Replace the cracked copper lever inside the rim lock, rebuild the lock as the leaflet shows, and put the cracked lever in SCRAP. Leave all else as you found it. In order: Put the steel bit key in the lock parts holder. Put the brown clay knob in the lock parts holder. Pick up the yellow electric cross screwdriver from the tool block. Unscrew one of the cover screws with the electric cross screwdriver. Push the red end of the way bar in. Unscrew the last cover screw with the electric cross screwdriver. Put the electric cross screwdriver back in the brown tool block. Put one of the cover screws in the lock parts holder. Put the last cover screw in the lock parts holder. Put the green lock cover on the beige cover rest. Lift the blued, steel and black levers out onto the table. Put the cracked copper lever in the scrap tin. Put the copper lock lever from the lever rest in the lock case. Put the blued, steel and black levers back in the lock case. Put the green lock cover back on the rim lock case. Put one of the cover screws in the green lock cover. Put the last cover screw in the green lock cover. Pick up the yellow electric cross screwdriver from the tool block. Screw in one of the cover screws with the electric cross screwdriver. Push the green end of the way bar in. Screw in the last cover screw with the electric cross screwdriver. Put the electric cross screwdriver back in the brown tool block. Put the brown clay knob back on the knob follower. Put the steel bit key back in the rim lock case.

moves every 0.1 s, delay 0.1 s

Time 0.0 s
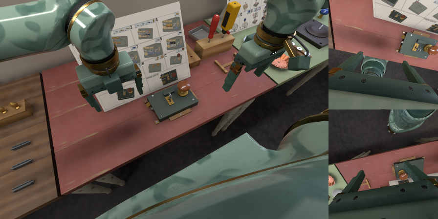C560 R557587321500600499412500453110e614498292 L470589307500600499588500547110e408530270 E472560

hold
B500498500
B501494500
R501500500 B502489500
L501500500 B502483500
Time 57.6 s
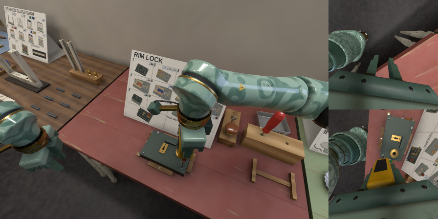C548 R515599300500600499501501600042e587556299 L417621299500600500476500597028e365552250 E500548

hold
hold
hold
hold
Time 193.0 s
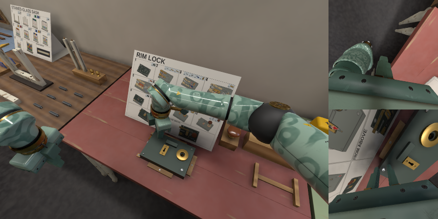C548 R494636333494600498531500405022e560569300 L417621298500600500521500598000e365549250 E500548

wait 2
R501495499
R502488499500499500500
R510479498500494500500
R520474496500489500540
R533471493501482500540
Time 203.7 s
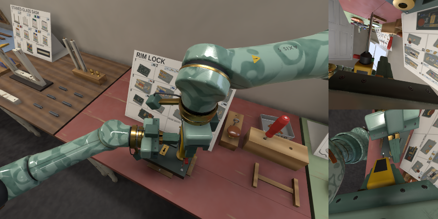C548 R515591296500600500501500600042e588529300 L517600308599510499501500600000e401593270 E500548

hold
L495500499
L488500499
L478499499
L469499500500500501500
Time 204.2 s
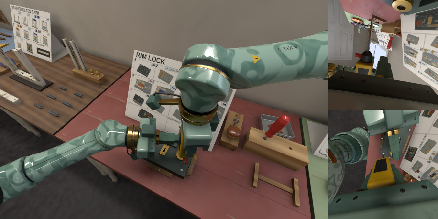C548 R515591296500600500501500600042e588529300 L512600308599510499501500600000e398593267 E500548

L461501502500500506500
L456502505500499511540
L450503509500498519540
L445506512500497525540
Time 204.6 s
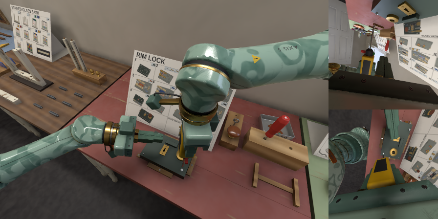C548 R515591296500600500501500600042e588529300 L494601310596526501499500600031e384581264 E500548

L442508514499497529540
L440510514498496531536
L439512514498496531500
L439514514498496531500
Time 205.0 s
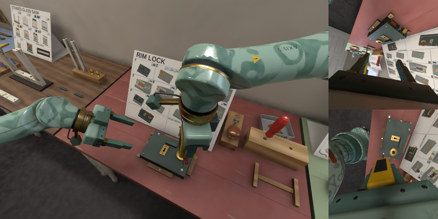C548 R515591296500600500501500600042e588529300 L469606316577564505493500600076e374563264 E500548

L439515514497497531500
L438516514497497531500
L437517514496496531500
L438518513496496531500
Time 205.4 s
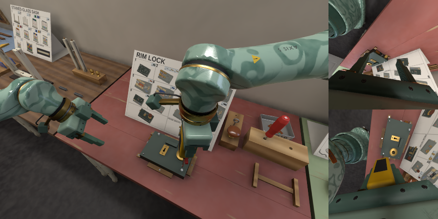C548 R515591296500600500501500600042e588529300 L446612322547588505489500599076e372556264 E500548

L441519512496497530500
L446518511496497527500
L459513508497498521500
L473508505498498514500
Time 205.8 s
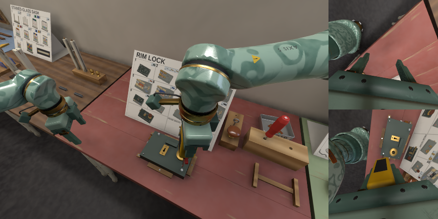C548 R515591296500600500501500600042e588529300 L423619327510600501484501599076e374552268 E500548

L487504502499499508500
hold
L500500500
hold
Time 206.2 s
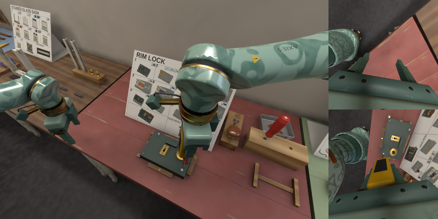C548 R515591296500600500501500600042e588529300 L418621328500600500483500599076e375552270 E500548

R500499499
R501504500
R501509500 L500499500
R501514501
R501516500
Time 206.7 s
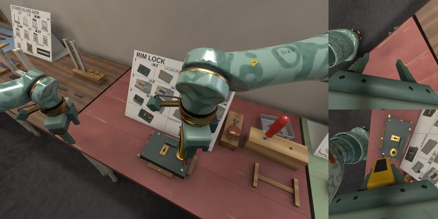C548 R516593297500600500501500600042e588531300 L418621328500600500483500599076e375552271 E500548

R501516500
R501513500
R500509500
R501508499
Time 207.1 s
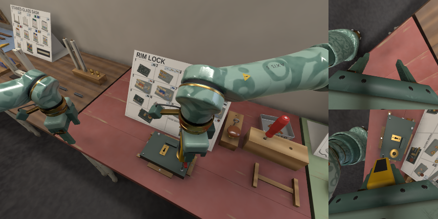C548 R516600297500600500501500600042e588534300 L418621328500600500483500599076e375552271 E500548

R501507499
R501505500
R501503500
hold
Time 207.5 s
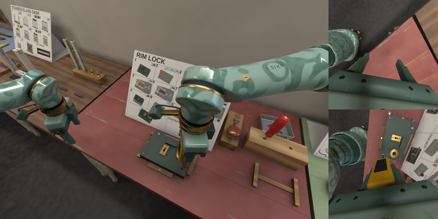C548 R516600297500600500501500600042e588534300 L418621328500600500483500599076e375552271 E500548

hold
hold
R501504499
hold
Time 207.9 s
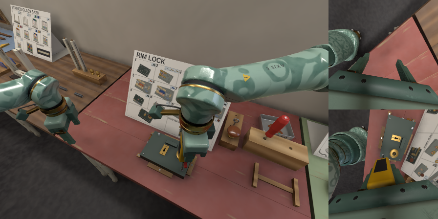C548 R516600297500600500501500600042e588534300 L418621328500600500483500599076e375552271 E500548

hold
L500500500
hold
hold
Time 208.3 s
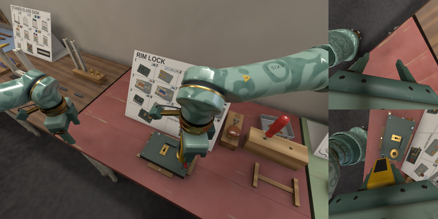C548 R516600297500600500501500600042e588534300 L418621328500600500483500599076e375552271 E500548

hold
hold
hold
hold
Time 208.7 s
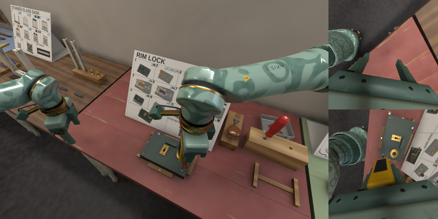C548 R516600297500600500501500600042e588535300 L418621328500600500483500599076e375552271 E500548

R500504500
hold
hold
R501503499
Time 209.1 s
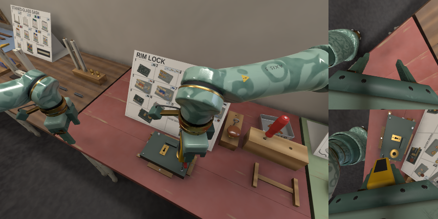C548 R516600297500600500501500600042e588535300 L418621328500600500483500599076e375552271 E500548

hold
R501504499
hold
hold
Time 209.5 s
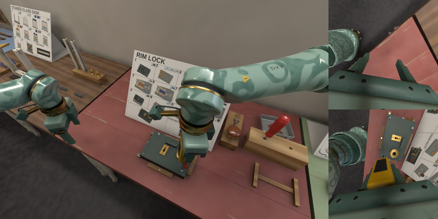C548 R516600297500600501501499600042e588535300 L418621328500600500483500599076e375552271 E500548

hold
hold
hold
hold
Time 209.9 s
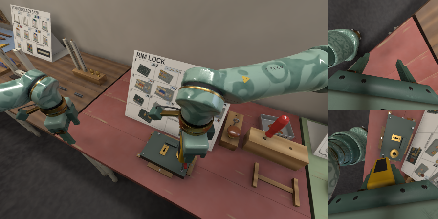C548 R516600297500600501500499600042e588535300 L418621328500600500483500599076e375552271 E500548

hold
hold
hold
R501504500
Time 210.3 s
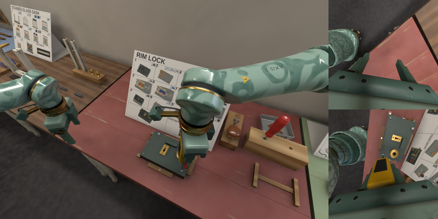C548 R516601297500600501499499600042e588535300 L418621328500600500483500599076e375552271 E500548

hold
hold
hold
R501502500499500500500
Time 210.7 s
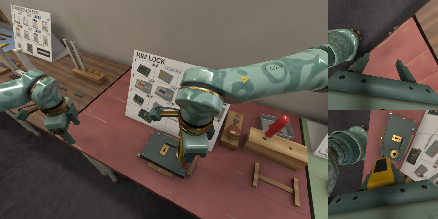C548 R516601297500600501498499600042e588534300 L418621328500600500483500599076e375552271 E500548

R501500500499498500500
R501499499499498500500
R501497499500499500500
R500494499
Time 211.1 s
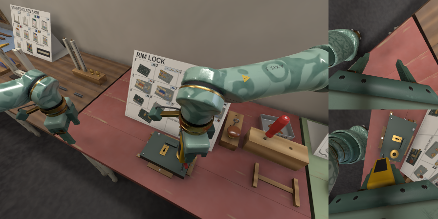C548 R516600297500600500496500600042e588534300 L418621328500600500483500599076e375551270 E500548

R500491499
R500493499
hold
hold
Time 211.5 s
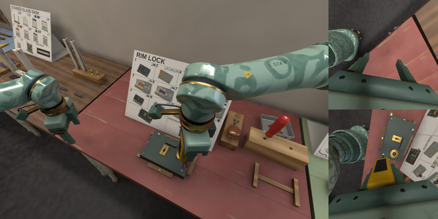C548 R516598297500600500496500600042e588533300 L418621328500600500483500599076e375551271 E500548

R500493500
R499488501500499500500
R495483508500496500500
R489481517500491500500
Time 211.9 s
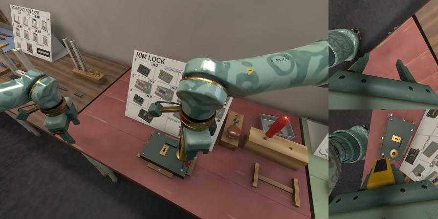C548 R516596297500600500496500600042e588532300 L418621328500600500483500599076e375552271 E500548

R482484530500485500500
R476491540500481500500
R473497545501479501500
R472501547501478501500
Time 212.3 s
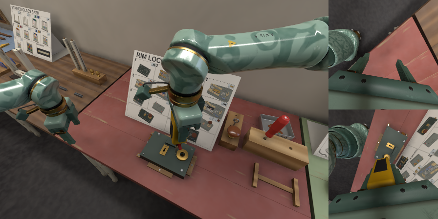C548 R507591311501600499472501596042e577526302 L418621328500600500483500599076e375552271 E500548

R473504546501478501500
R476507542501480501500
R482507532502485501500
R488504521502490500500
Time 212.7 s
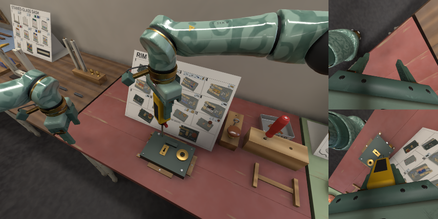C548 R497593330500600499445501583042e563528304 L418621328500600500483500599076e375551270 E500548

R495501509501495500500
R499500502
R500499500
hold
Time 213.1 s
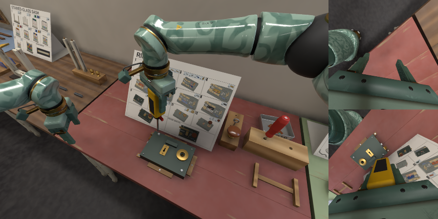C548 R495594334500600500439500580042e561528304 L418621328500600500483500599076e375552271 E500548

hold
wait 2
R502502499
R504508500
R504512500
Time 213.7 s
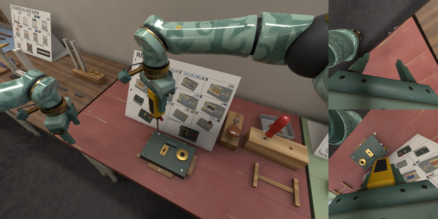C548 R495595334500600500440500580042e561528304 L418621328500600500483500599076e375552271 E500548

R502513500
R501512499
R500508499
R501507499
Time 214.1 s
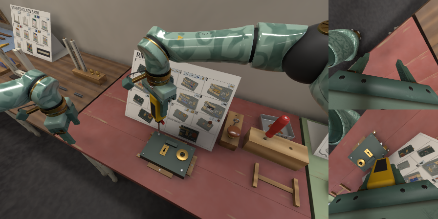C548 R496600334500600500440500580042e562532305 L418621328500600500483500599076e375552271 E500548

hold
hold
R501506499
R501505499
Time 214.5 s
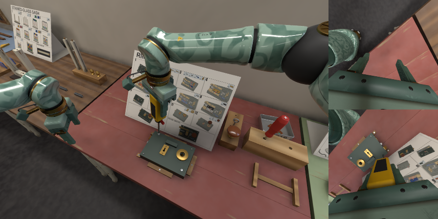C548 R496600334500600500440499580042e561532305 L418621328500600500483500599076e375552271 E500548

hold
hold
hold
hold
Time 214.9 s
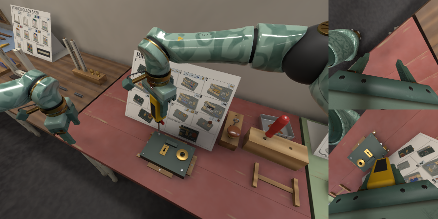C548 R496600334500600500440499580042e561532305 L418621328500600500483500599076e375552271 E500548

hold
R501505499
hold
hold
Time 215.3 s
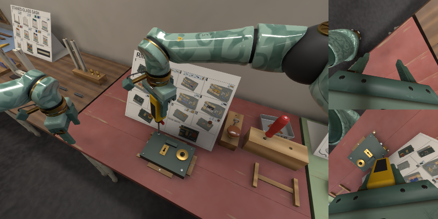C548 R496600334500600500440499580042e561532305 L418621328500600500483500599076e375552271 E500548

hold
hold
R501505499
hold
